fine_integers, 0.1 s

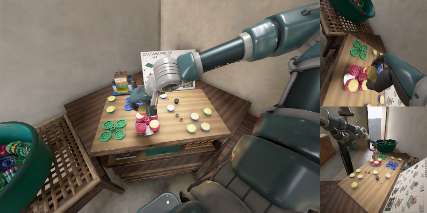R 435 -125 209, 16 -16 -97, 68 73 -1, 48, tips 15 14 124, 24 77 125, 6 78 125, -10 43 56, -22 42 51. Base. Head -28 46. Camera 122 -40 554, 61 -33 -72, -47 -88 0
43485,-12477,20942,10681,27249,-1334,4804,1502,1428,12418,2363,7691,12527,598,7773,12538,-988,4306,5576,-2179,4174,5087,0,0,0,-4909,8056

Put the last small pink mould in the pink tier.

44473,-10305,17905,10456,27338,-1174,3349,1540,2929,12216,2269,6941,12425,599,7000,12390,-1000,4330,5565,-2105,4094,5154,-4,-17,-1,-4899,8057
